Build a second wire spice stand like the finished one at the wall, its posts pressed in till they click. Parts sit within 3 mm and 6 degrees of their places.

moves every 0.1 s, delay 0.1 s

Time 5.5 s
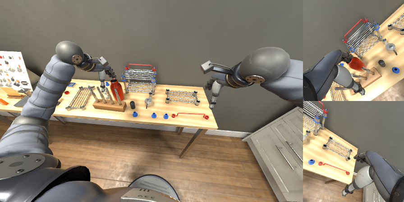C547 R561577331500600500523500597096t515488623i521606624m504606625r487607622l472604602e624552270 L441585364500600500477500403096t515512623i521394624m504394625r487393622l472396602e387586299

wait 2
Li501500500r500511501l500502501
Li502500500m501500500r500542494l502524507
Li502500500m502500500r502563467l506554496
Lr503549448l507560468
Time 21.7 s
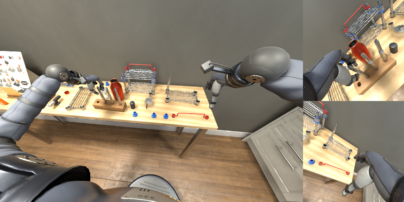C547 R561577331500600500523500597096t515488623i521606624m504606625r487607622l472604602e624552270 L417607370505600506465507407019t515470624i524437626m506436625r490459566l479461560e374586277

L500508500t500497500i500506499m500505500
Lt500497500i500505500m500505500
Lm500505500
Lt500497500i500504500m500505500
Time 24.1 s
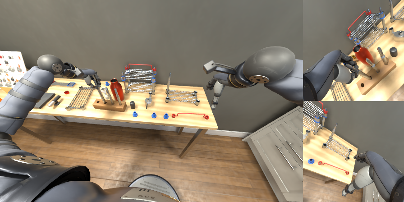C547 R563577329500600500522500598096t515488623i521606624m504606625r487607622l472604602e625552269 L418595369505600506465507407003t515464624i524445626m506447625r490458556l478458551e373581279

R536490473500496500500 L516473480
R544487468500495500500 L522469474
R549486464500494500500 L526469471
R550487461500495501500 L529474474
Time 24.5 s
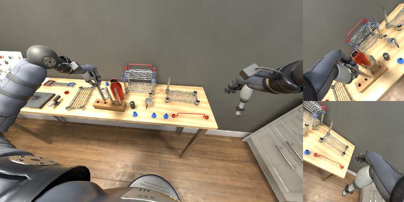C547 R579572318501600500515500599096t515488623i521606624m504606625r487607622l472604602e634552250 L426583360505600506465508407003t515464624i524445626m506447625r490458556l478458550e371576280

R548488461500496501500 L530480480
R540491467500497500500 L530486489e507494520
R531494474 L530491498500501499500e517509530
R526495478 L531493504
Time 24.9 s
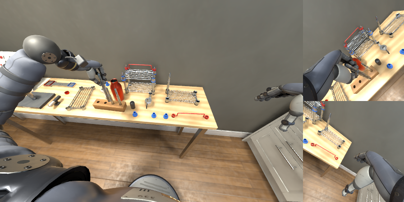C547 R598568303500600501510499600096t515488623i521606624m504606625r487607622l472604602e637552219 L439575353505600506464508407003t515464624i524445626m506447625r490458556l478458550e371570285

R529495474 L536493507
R537495463e485501447 L549492512
R541495457500499500500 L559492516
R538497460 L562493520
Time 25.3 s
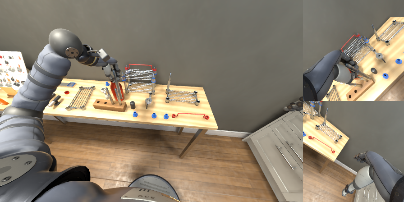C547 R613565288500600500509500600096t515488623i521606624m504606625r487607622l472604602e633551198 L458573357505600506464507407003t515464624i524445626m506447625r490458556l478458550e386576304

R530499469 L559497522501500499500
R518499480e491507483 L553502522
R510499488 L549505521
R505499494 L551509521
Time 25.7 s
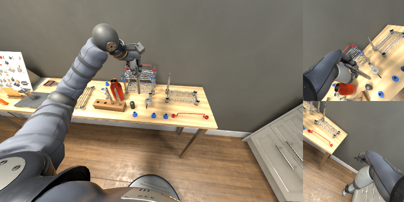C547 R624565277500600501509499600096t515488623i521606624m504606625r487607622l472604602e625553182 L483572366505600506464508407003t515464624i524445626m506447625r490458556l478458550e409576322

Re504514508 L555514521501500499500t502488496i498509497m500503499r500499500e524502510
L556521520e543505510
L554526520
L550532519
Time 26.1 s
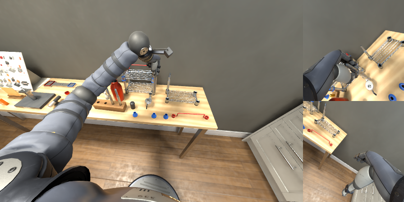C547 R625565276500600501509499600096t515488623i521606624m504606625r487607622l472604602e626558183 L507580375506600506463508407003t515464624i524445626m506447625r490457556l478458550e427576329

L543532517501499499500
L534530513e529514497
L525527510
L515522506
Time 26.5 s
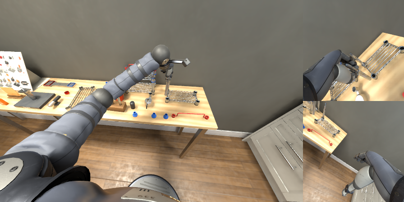C547 R625565276500600500509500600096t515488623i521606624m504606625r487607622l472604602e626558184 L525592382506600507464508407003t515464624i524445626m506447625r490457556l478458550e444581329

L507516504
L502509502
hold
hold
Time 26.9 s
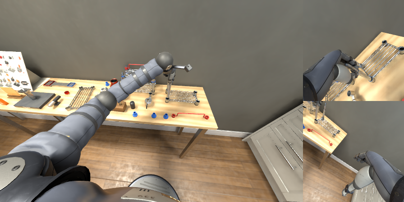C547 R625565276500600500509500600096t515488623i521606624m504606625r487607622l472604602e626558184 L528598383506600507464509407003t515464624i524445626m506447625r490457556l478458550e448584328

hold
L498504501501499499500
L497509501502499498500
L497511501
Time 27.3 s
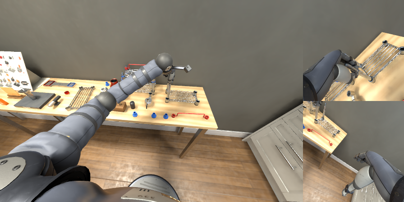C547 R625565276500600500509500600096t515488623i521606624m504606625r487607622l472604602e626558184 L528599384507599508465510407003t515464624i524445626m506447625r490457556l478458550e447585328

L499511501
L500513500
L501515499
L500516500
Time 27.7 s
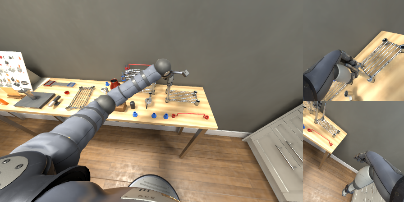C547 R625565276500600500509500600096t515488623i521606624m504606625r487607622l472604602e626558184 L527605384508599509465511407003t515464624i524445626m506447625r490457556l478458550e446588327

L499516501
L499515500
L500513500
L500517500t503488496i497510496
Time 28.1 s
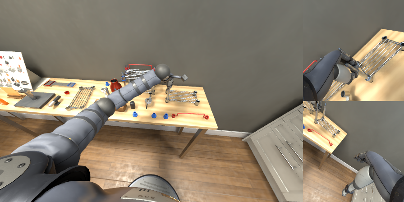C547 R625565276500600500509500600096t515488623i521606624m504606625r487607622l472604602e626558184 L528610384508599510465512407002t515464624i524445626m506447625r490457556l478458550e445591325

L500521501499500501500
L500521501t502488496i498507497m500505498
hold
hold
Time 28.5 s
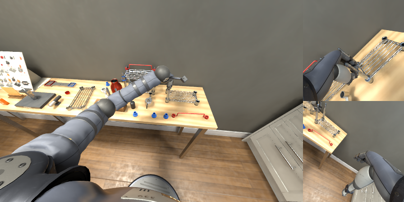C547 R625565276500600501509499600096t515488623i521606624m504606625r487607622l472604602e627558185 L528610385509599512465514407003t514464624i524446625m506448623r490457556l478458550e445592326

L499508500
L499497499
R501500503 L499494500
L499493500
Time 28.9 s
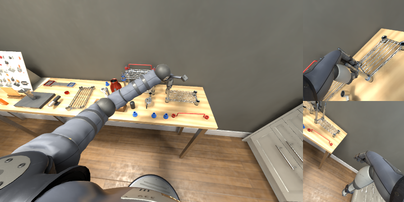C547 R625565275500600500509500600096t515488623i521606624m504606625r487607622l472604602e626558183 L527610384507599509465511407003t515464624i524445625m506448624r490457556l478458550e445591325

hold
hold
hold
hold
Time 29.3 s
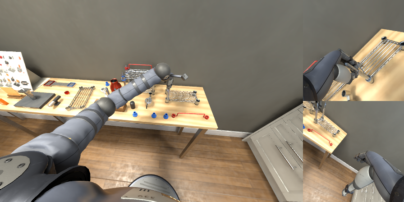C547 R625564276500600500509500600096t515488623i521606624m504606625r487607622l472604602e626558184 L527608384508599509465511407003t515464624i524445626m506448624r490457556l478458550e445591325

hold
hold
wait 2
L500502499t501494499i499504499m500503499
L500505499t500499500i500500501m500501500
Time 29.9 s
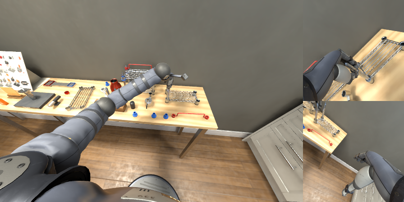C547 R625565276500600500509500600096t515488623i521606624m504606625r487607622l472604602e626558184 L527608384508599509465511407003t515464624i524445626m506448624r490457556l478458550e445591325

Lt500501500i500498500m500498500
Lt500502500i500497500m500497500
Lt500503499i500496499m500495500
L500499501t500506499i500491499m500489500r500501502l500501501
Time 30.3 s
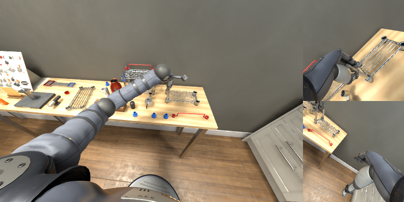C547 R625565276500600500509500600096t515488623i521606624m504606625r487607622l472604602e626558184 L528610384508599509465511407009t514468624i524443626m506446624r490457556l478458550e445591325

L500492500t501507500i500492500m500490501r500500504l501502505
L499483500t501505500r500501505l500501504
L500473500t500500501r500501503l501502504e501485507
L500467500m500499500r500503504l501501504
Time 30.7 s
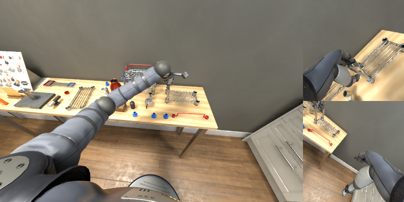C547 R625565276500600500509500600096t515488623i521606624m504606625r487607622l472604602e626558184 L527605384508599509465511407024t515474624i524434626m506435625r490458560l478460555e446590326

L496470499l501501504
L491476499t500499500r500501503
L478480500r500500502
L464481500500499500500r500500502l500500501
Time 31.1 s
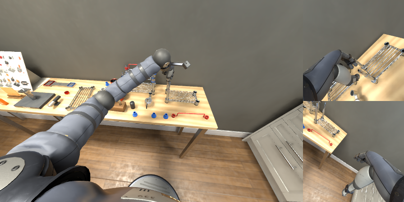C547 R625565276500600500509500600096t515488623i521606624m504606625r487607622l472604602e626558184 L525592384508599509465511407023t515472625i524434626m506435625r490460564l479461559e445583329

L451483499499497500500
L444486497499496501500
L444491495499493501500
L447496492499490501500e462499491
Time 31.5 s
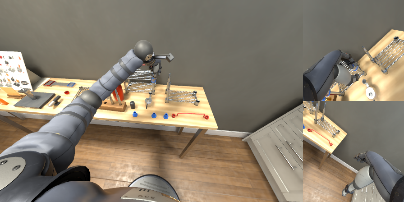C547 R625564276500600500509500600096t515488623i521606624m504606625r487607622l472604602e626558184 L503585383507599509470511405023t515472625i524434626m506435625r490460566l479461559e432582328

L446499490499486501500
L442499489499484501500
L440500488498482500500
L439500488498481500500
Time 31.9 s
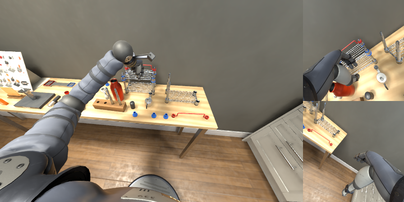C547 R625565276500600500509500600096t515488623i521606624m504606625r487607622l472604602e626558184 L478585378504599510491510401023t515472625i524434626m506435625r490460566l479461560e414583322

L440500488499481501500
L441500487499481501500
L442501487498482500500e464493475
L445503489499483500500e462486473
